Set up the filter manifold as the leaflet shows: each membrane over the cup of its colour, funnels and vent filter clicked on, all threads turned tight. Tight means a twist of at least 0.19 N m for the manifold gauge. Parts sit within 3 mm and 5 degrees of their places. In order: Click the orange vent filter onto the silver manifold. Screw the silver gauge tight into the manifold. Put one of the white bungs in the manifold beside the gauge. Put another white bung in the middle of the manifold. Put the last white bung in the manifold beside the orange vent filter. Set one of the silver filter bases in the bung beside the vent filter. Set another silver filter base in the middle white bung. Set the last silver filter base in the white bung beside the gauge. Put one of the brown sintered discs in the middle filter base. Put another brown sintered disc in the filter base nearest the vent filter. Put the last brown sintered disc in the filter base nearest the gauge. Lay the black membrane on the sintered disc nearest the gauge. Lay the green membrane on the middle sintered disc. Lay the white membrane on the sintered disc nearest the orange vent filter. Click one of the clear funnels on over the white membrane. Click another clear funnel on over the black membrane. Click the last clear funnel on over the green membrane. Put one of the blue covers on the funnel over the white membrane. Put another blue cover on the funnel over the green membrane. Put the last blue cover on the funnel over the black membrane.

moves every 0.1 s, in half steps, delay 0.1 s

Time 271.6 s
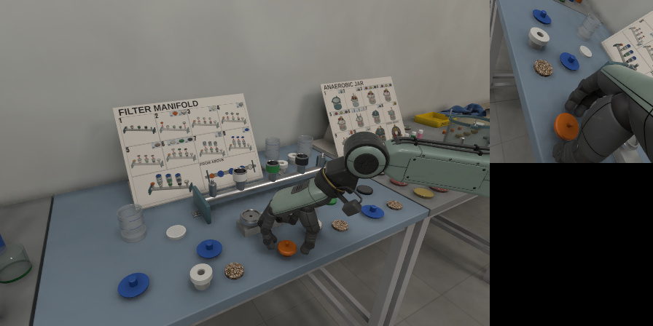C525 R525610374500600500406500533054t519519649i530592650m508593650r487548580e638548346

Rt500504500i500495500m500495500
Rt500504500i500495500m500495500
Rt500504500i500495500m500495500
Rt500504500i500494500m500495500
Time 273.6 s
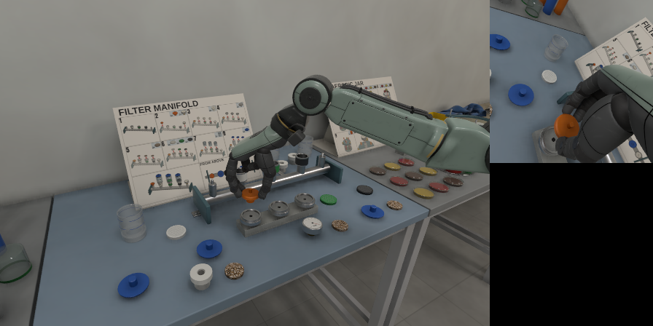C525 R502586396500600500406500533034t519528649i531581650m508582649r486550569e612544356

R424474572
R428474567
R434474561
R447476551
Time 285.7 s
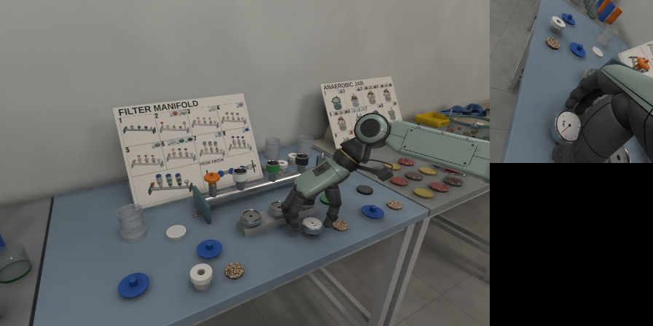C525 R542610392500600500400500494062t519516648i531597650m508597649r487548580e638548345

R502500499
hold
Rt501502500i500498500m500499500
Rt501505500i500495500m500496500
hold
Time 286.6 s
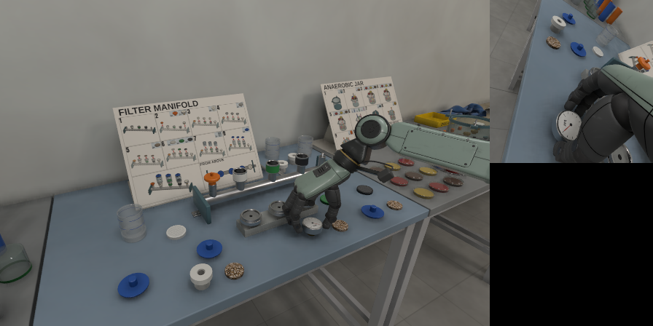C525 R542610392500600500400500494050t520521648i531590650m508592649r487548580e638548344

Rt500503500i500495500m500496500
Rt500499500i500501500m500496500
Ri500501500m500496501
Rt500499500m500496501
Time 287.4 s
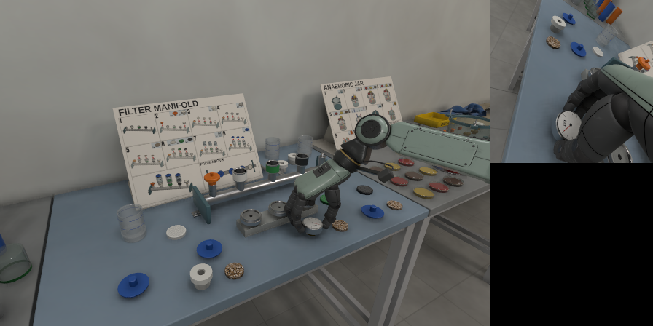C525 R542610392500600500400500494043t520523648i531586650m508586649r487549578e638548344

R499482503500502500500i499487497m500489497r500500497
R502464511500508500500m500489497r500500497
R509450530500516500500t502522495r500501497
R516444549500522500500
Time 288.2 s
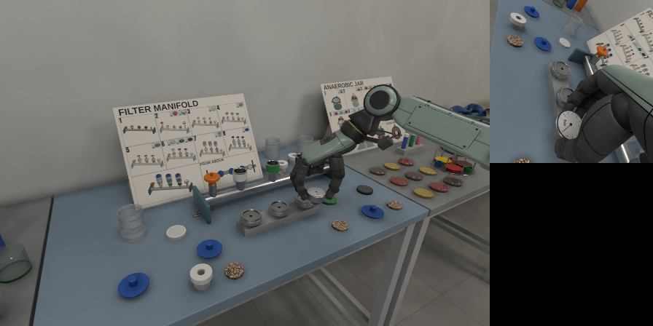C525 R547594407499600500401499517041t519524648i531586650m508585649r487550570e637548345

R528464593501536497500
R526470597502534499500r500501499
R528476597502534499500
R530478599502534499500
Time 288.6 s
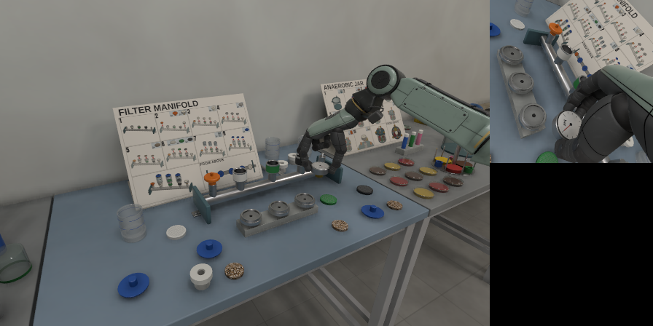C525 R553585428500600500409500542041t519524648i531586650m508585650r487551568e632547352

R530478599502532499500
R527478598502532499500
R524478590502528499500
R523478580502524499500
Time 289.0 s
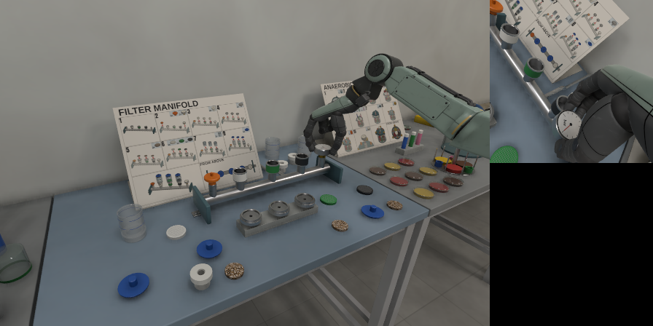C525 R560581449500600499423500564041t519524648i531586650m508585650r486551568e627546362

R518480561502520499500
R511484542502514499500
R506490522
hold
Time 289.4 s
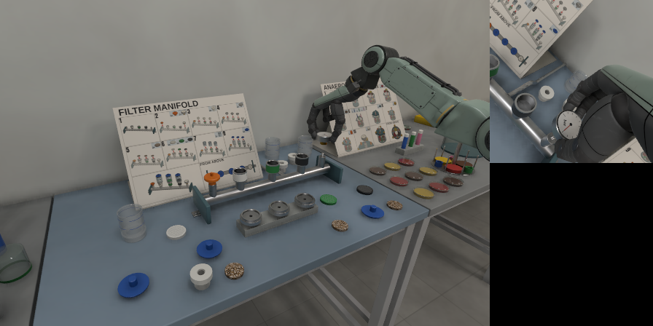C525 R564576463500600499433500574041t519524648i531586650m508585650r486551568e624544370

R500500500
hold
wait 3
R499498498
hold
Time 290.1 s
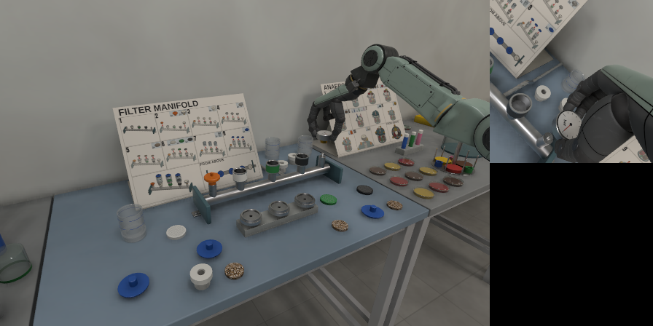C525 R564576464500600500434500575041t519524648i531586650m508585650r486551568e624544371

hold
R500500500
hold
R500512500
R500536500
R503546501
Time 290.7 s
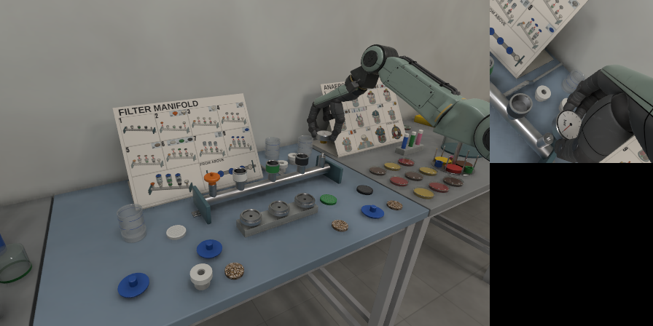C525 R564576464500600500434500575041t519524648i531586650m508585650r486551568e624544370

R503540501
R500526500
R501518497
R501512497
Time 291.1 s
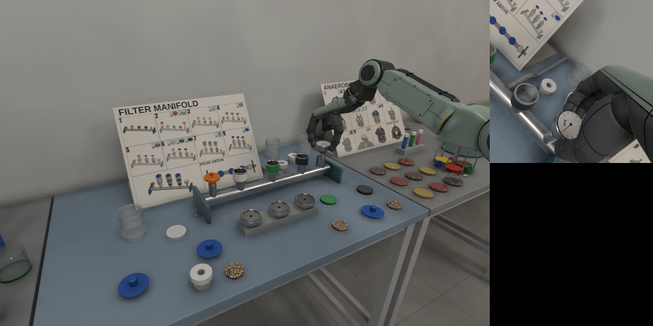C525 R564586464500600500434500575041t519524648i531586650m508585650r486551568e625545369

R500514500
R499508503500514500500
R500506500500538500500
R500506500500554500500
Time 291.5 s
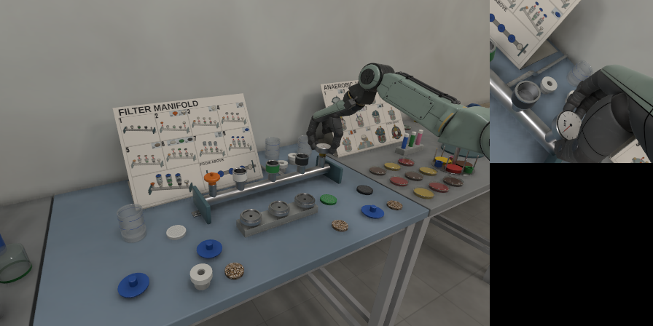C525 R564588464500600500437500577041t519524648i531585650m508584649r486551568e625545368

R498506501500558500500
R498506501500560500500
R498506501499562498500t504524495m500491497
R497506499499564498500
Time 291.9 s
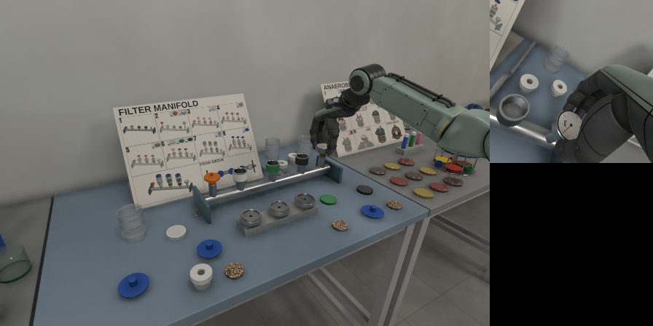C525 R564588464499600500474500597041t519523648i531585650m508584649r486551568e623545365

R497506499501566497500
R498506501499570498500
R498506501499572498500
R496504500501552497500
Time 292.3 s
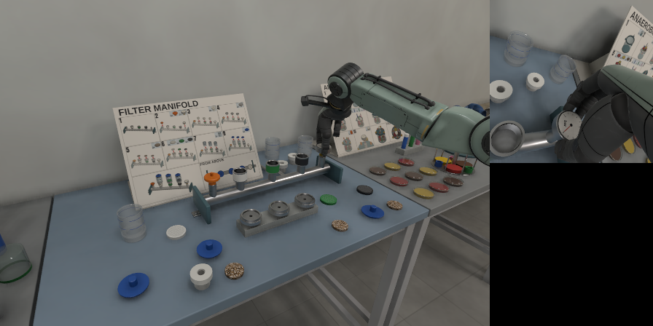C525 R565588464499600500524500597041t519523648i531585650m508584649r486551568e617543369

hold
R496504500500504500500
hold
Rt505521496i499490497m500491497
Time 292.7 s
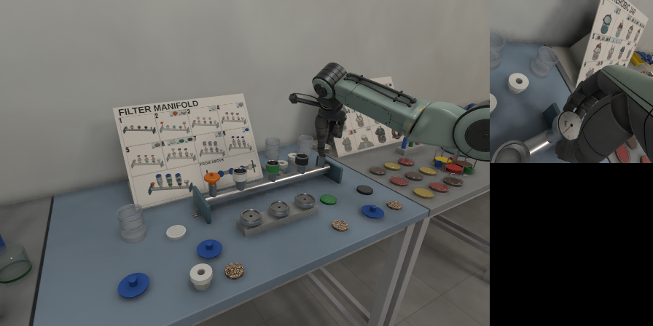C525 R564588464500600501546499589041t518524648i531585650m508585649r486551568e612542372

Rt502510499i499495499m500496499
R497504502t499500500i500500501m500500501
R491500524498496501500t500499500i500501500m500501500
R483498553498490501500
R493498570500486500500t502502500i500502500m500501500
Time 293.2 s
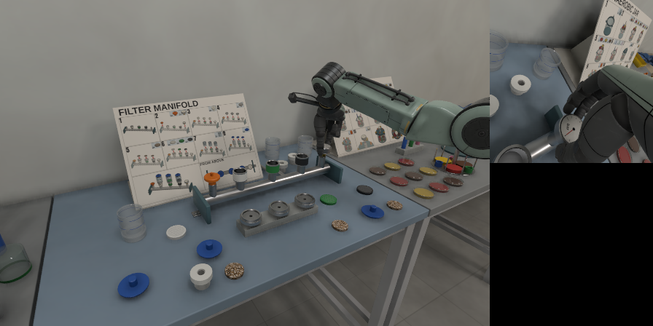C525 R563588467500600499543501590049t516516649i531585650m508585650r486551568e611541373

R514500566502484499500t501507499i500503500m500502500
R540500546502484499500t497507499i500507500m500507500r500499502
R556500520502482499500t493506499i500507500m500507500r500498506
R554500486500482500500t488501500r500499506
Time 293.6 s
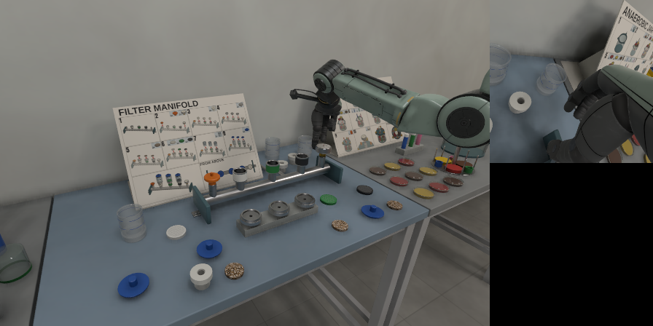C525 R565587479500600500533500594050t529521648i531591650m508590650r487551569e610539380

R541502456500482500500t486495500r500499507
R511504442500480500500t490488501r500499506
R478504441500480500500t496485501r500499505
R451504462500482500500t501487501
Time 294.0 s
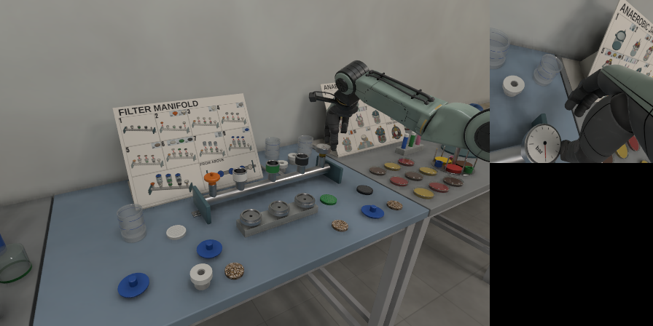C525 R572587471500600500520500598051t512523647i531594650m508593650r487549578e618543372

R438502486500484500500t505491501
R441500515500484500500t508496501
R457500540500484500500t509502501
R481500554501484502500t508507501
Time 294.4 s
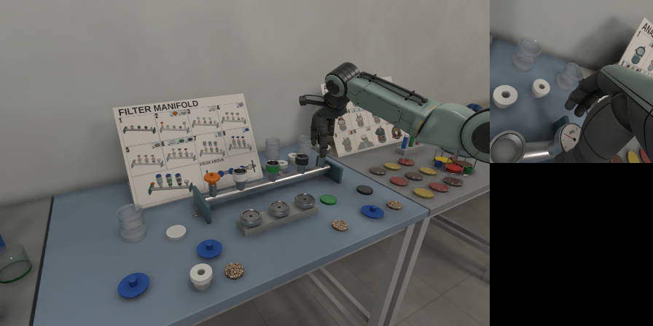C525 R561588469501600500507500600069t515505648i531594650m508593650r487549579e616543371

R511498557501484502500t504513501
R538500540501484502500t498517501
R556502515500482500500t492516500
R558504484502480499500t489507500
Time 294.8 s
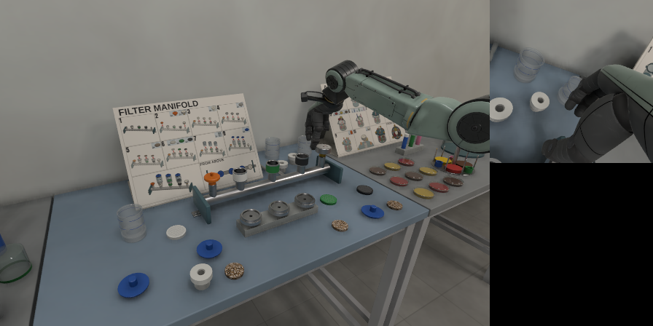C525 R562587479499600500496500600053t535521649i531594650m508593650r487549579e615540377

R542506454502480499500t486495500
R509506438499482498500t487487501
R473508437499482498500t492482501
R446508458500482500500t499483501
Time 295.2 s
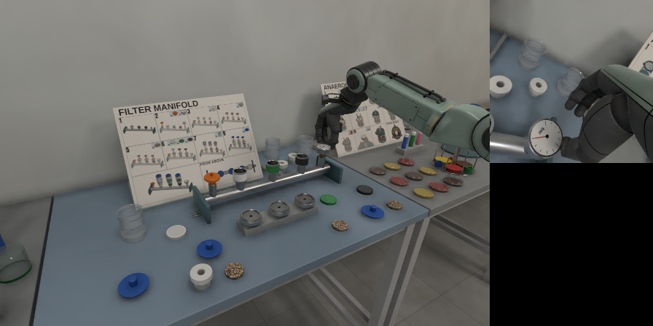C525 R569587471500600500483500599047t510527647i531594650m508593650r487549579e622544370

R435506485500482500500t507488501
R440502517498482501500t511496501
R456498543499484503500t511504501
R485498553501484502500t507511501
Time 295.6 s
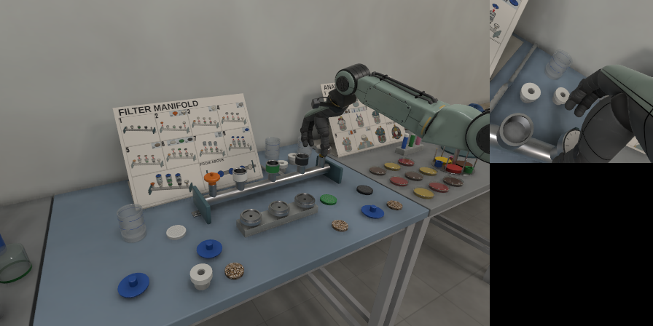C525 R557588469501600499469501595072t518502648i531594650m508593650r487549579e619543371

R517500555503484501500t500515500
R542500538503484501500t493517500
R558502511500482500500t486512500
R558504479500480500500t483500501
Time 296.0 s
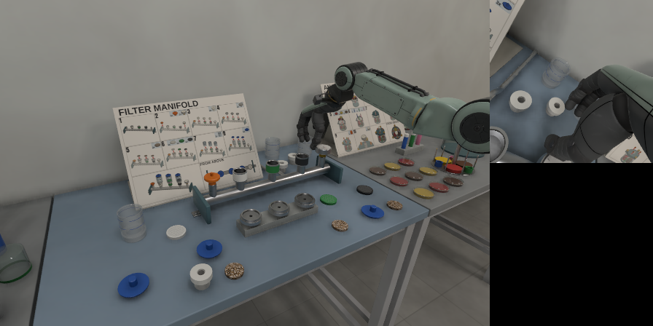C525 R559588478500600500459500591046t532528647i531594650m508593650r487549579e617541378

R540506450500480500500t485488501
R507508435500480500500t492483502
R471508436500480500500t499482501
R446504460500482500500t506488501
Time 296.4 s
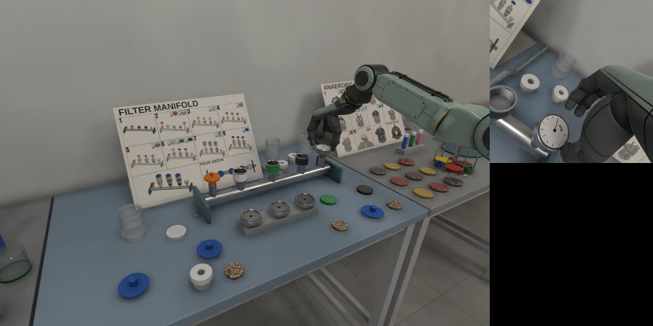C525 R565588469500600500447500585054t509520648i531594650m508593650r487549579e623544371

R435500490500484500500t509495501
R444498520498484501500t510503501
R461498540498484501500t508511501
R484500512501488502500t502516501
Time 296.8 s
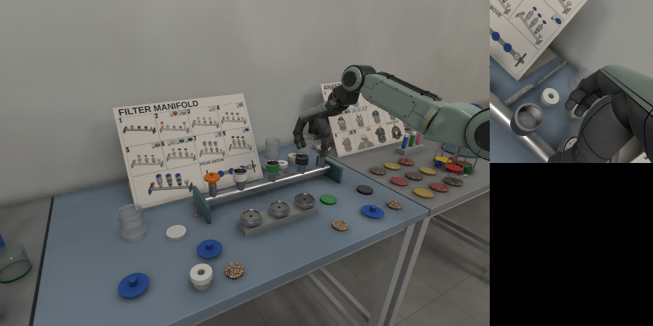C525 R553589467500600499437501577072t523502648i531594650m508593650r487549579e620543373

R505500462t495518500
R542500454t492513499
R577498484t495505499
R567498506t497500500
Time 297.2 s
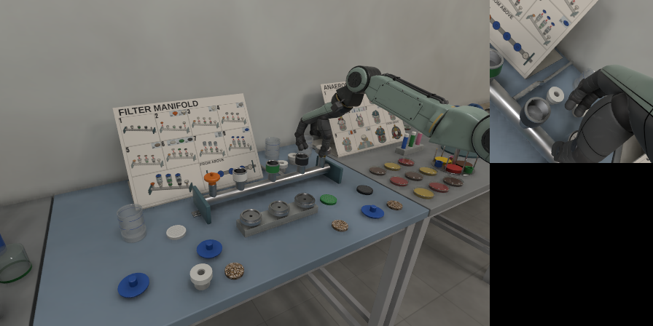C525 R558589463500600500434500575054t522520648i531594650m508593650r487549579e622544370

R531500509
Rt499498500
R498500501499500498500t500499500
hold
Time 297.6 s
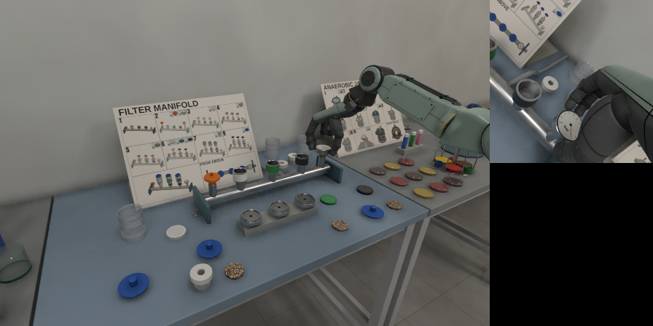C525 R564589464499600500434499575055t519519648i531594650m508593650r487549579e625545368

R499498498
hold
hold
R502502503
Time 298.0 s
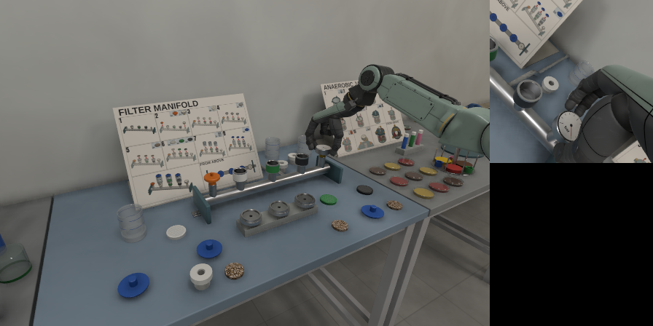C525 R564588464500600500434500575055t519519648i531594650m508593650r487549579e625545368

hold
hold
Ri500499500m500499500
Rt501504500i500495500m500496500
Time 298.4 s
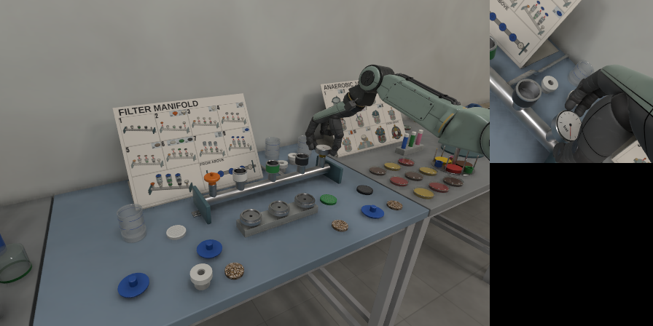C525 R564589464500600500434500575055t519519648i531594650m508593650r487549579e625545368

Rt501505500m500495500
Ri500495500m500495500
Rt500499500i500494500m500495500
Ri500494500m500495500
